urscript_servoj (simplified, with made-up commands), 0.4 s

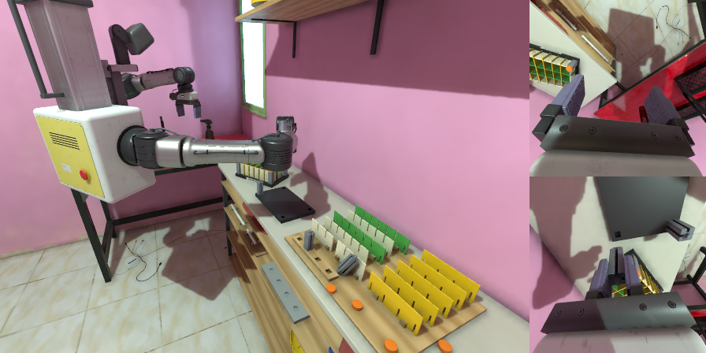R joints 86 66 -84 91 88 -92 -29, 527 -456 144, 0 0 -100, -81 58 0, 21. L joints 112 19 -87 99 113 -97 82, 449 12 336, 0 0 -100, 0 100 0, 94. Torso joints 219. Base. Camera -442 -883 557, 80 44 -41, 48 -88 -1
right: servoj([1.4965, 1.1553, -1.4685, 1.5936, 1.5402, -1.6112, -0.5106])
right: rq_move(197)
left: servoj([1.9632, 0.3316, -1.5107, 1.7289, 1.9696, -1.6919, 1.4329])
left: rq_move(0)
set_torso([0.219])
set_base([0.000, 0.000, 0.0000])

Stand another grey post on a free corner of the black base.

right: servoj([1.4003, 1.1525, -1.4853, 1.5856, 1.4986, -1.5034, -0.5120])
right: rq_move(254)
set_base([0.000, 0.000, 0.0001])
